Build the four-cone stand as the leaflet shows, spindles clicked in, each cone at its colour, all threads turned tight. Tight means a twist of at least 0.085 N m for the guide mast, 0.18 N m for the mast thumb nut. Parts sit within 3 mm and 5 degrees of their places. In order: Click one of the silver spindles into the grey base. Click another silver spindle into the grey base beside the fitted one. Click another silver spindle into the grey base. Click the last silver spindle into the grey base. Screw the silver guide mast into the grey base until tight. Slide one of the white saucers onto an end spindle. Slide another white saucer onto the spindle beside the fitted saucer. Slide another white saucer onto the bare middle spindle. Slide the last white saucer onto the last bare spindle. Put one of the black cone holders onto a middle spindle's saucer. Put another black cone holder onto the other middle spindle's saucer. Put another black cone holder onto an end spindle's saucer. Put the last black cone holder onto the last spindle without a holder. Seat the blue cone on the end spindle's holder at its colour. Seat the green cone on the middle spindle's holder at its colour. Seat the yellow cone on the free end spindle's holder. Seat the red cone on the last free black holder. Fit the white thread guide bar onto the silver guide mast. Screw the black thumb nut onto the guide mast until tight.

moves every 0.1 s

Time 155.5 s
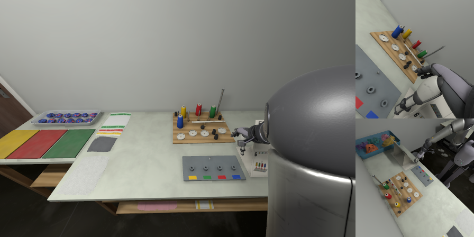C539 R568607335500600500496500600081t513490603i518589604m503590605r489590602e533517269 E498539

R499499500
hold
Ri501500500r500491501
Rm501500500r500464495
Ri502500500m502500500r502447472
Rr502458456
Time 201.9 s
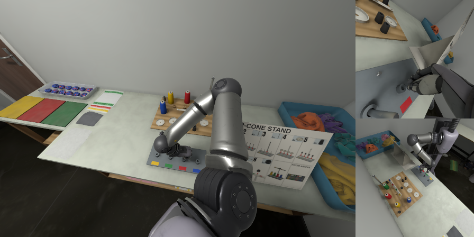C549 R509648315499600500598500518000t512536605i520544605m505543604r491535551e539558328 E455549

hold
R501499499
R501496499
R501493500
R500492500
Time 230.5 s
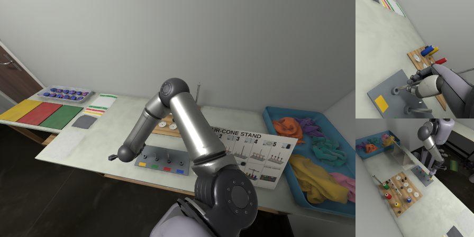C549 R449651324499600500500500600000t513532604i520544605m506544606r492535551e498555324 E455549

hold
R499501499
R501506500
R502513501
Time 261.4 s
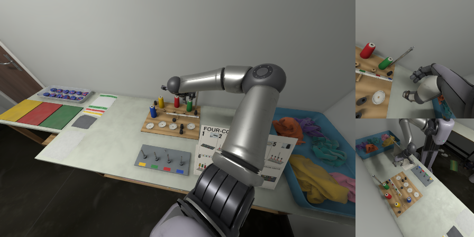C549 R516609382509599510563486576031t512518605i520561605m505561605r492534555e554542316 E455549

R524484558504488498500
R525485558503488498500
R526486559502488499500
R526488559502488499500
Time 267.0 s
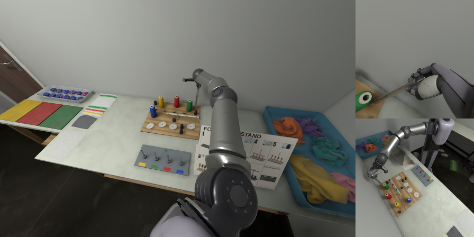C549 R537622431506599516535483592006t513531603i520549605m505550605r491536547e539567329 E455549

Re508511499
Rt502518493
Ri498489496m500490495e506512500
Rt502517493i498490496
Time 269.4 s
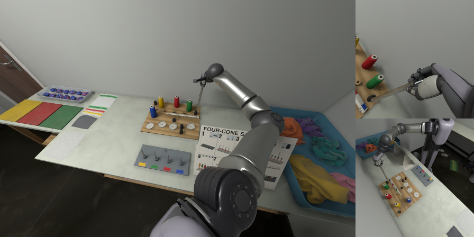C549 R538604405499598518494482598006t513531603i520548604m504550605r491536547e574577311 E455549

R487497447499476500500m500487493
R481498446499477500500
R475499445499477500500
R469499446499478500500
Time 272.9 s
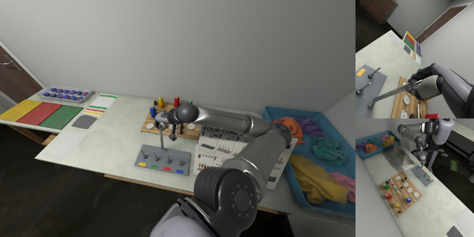C549 R480613334485598509415482550006t512531604i519548605m504550605r491536547e579584304 E455549

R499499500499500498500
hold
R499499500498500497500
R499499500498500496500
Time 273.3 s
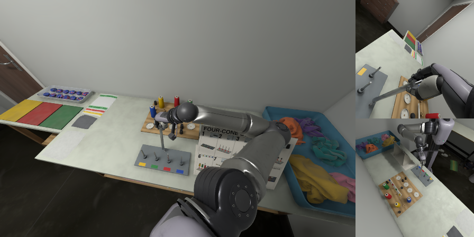C549 R480613334487599508415485550006t512531604i519548605m504550605r491536547e579583305 E455549

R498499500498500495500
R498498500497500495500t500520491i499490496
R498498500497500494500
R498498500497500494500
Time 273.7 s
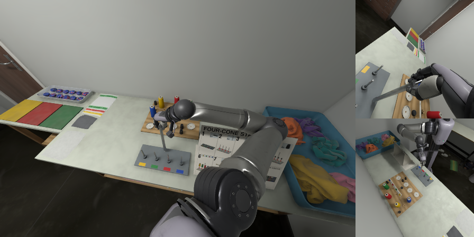C549 R480613334493600504414492550006t512531603i520548605m504550605r491536547e576581308 E455549

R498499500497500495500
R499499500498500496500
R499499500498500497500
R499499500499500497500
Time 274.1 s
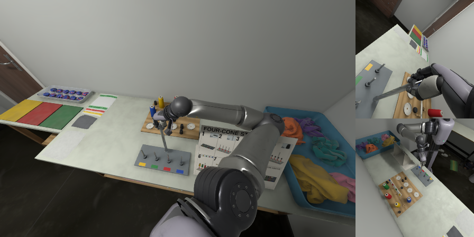C549 R480613335498600501414498550006t511531603i520548604m504550605r491536547e574579310 E455549

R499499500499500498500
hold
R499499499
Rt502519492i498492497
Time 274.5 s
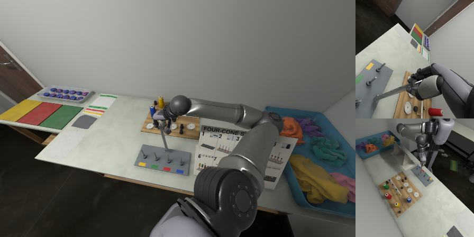C549 R480613335500600500414500551006t511531603i520548604m504550605r491536547e574578311 E455549

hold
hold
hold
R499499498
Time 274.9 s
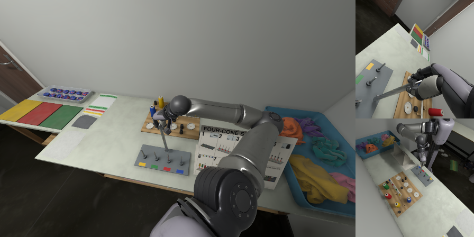C549 R480613335500600500414500550006t512531604i520548605m504550605r491536547e574578311 E455549

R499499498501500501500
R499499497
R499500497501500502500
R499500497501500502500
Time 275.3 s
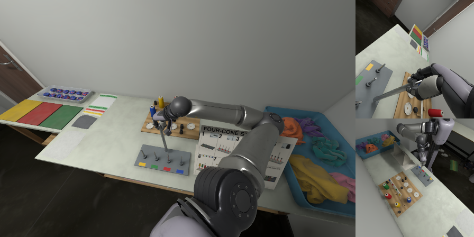C549 R480613334498600501414498550006t512531604i520548605m504550605r491536547e574578311 E455549

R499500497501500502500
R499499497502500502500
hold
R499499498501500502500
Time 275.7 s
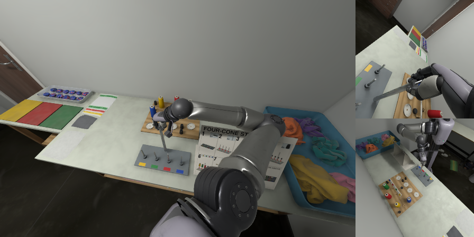C549 R480613334496600503414495550006t512531604i520548605m504550605r491536547e575579310 E455549

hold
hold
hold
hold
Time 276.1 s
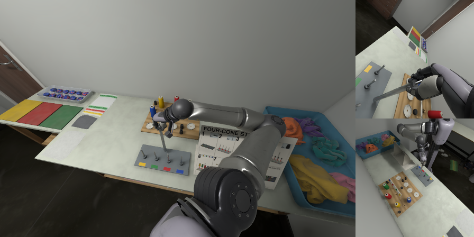C549 R480613333495600503414494550006t512531604i520548605m504550605r491536547e576580309 E455549

hold
R499500500
R499501501
R498501502
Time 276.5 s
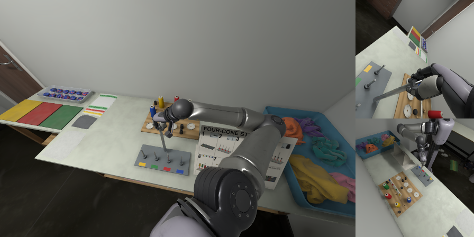C549 R479614334495600503414494550006t512531604i520548605m504550605r491536547e575580309 E455549

R498501502
R498501502
R498501501
R498501501
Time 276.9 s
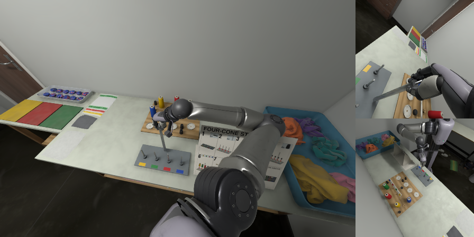C549 R479614335495600503414494550006t512531604i520548605m504550605r491536547e575579310 E455549

R498502501
R499503501
R499504500
R500504500
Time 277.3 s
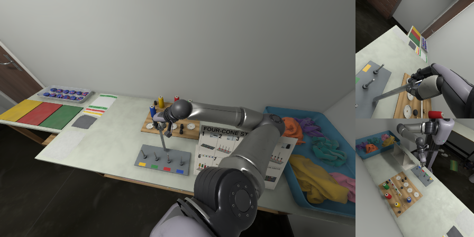C549 R479616335495600503414494550006t512531604i520548605m504550605r491536547e575579310 E455549

R500504499500503500500
R499503500500517500500
R499501500500533499500
R499499500501545500500
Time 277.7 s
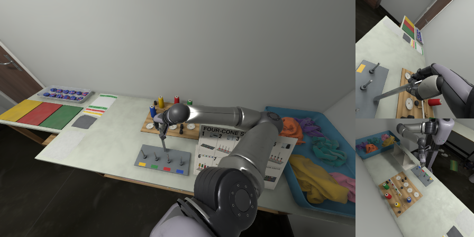C549 R479617335497600504428495569006t512531604i520548605m504550605r491536547e573578311 E455549

R499498500501550500500
R499498501501551501500
R500498501501551501500
R500499501501551501500
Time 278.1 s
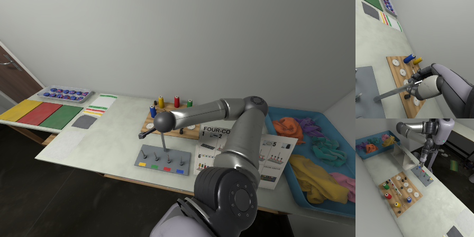C549 R479617336499600506480494598006t512531604i520548605m504550605r491536547e562570321 E455549

R500499500501549500500e449478523
R500498499501534500500
R499498499501518500500
hold
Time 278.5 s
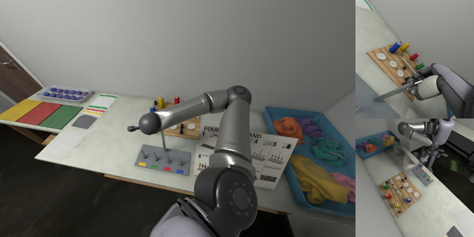C549 R480616336501600507518493598006t512531604i520548605m504550605r491536547e549564326 E455549

hold
hold
hold
R500501498498500500500
R500504497496500500500
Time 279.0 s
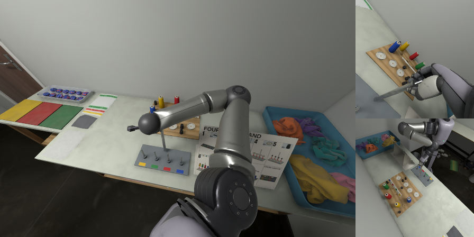C549 R480617336501600505518494598006t512531604i520548605m504550605r491536547e548564327 E455549

R500505496495500501500
R500505496495500501500
R499503497
hold
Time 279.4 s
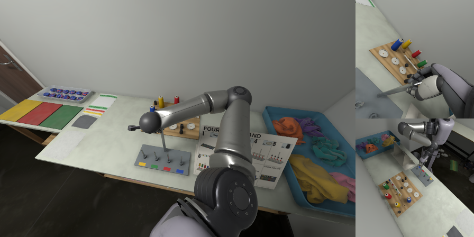C549 R480618335500600501519499598006t511529604i519547604m504549604r491536547e549564327 E455549

hold
R499502499500511500500t503521491
R499502499500524500500
R498502500499541500500e463481507
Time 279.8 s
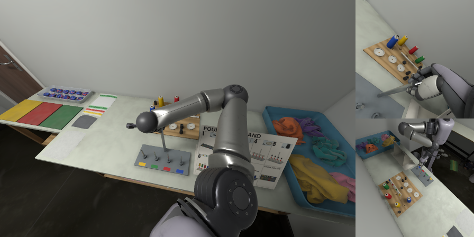C549 R480618335500600501535499594006t512529604i519547604m504550604r491536547e546563328 E455549

R498502500499554500500e454469504
R499502500500562500500e451460499
R500502501501566499500t503522491e453458493
R500502500501567499500e457460489
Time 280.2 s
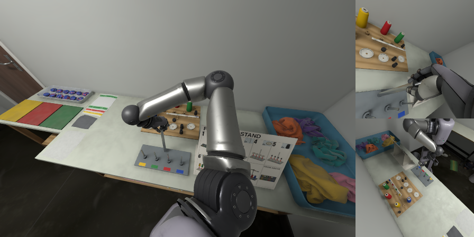C549 R480619336500600500588500548006t511530604i519547604m504550604r491536547e530552328 E455549

R500502500501568500500e467473490
R501501500501568500500
R501501500501567501500t504522490i498492497
R501502499500567500500
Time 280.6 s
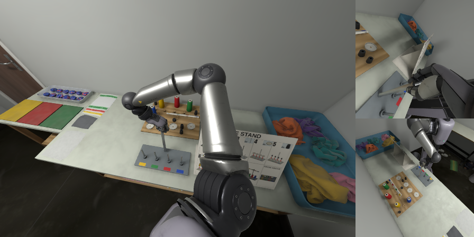C549 R481618336500600501595500470006t511530604i519547604m504550604r491536547e522546326 E455549

R501502499500567500500
R500502498500567500500
R500502498500567500500e531512503
R500502497500567500500
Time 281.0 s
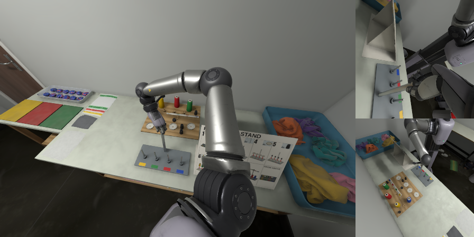C549 R481619335500600501546500411006t512530604i519547604m504550604r491536547e528549327 E455549

R500501497500568500500
R499501497500568500500
R499502497500568500500
R499502497500567500500
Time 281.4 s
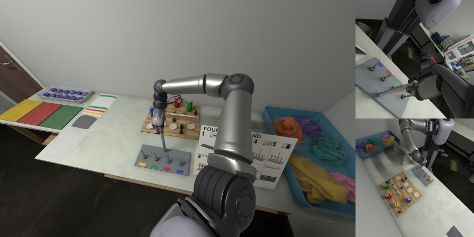C549 R481619335501600501468501405006t512530604i519547604m504550604r491536547e544553325 E455549

R499502497500567500500e562531481
R498502496500566501500e562553478
R496502496500563501500e555569477
R496502497499554502500e539567479
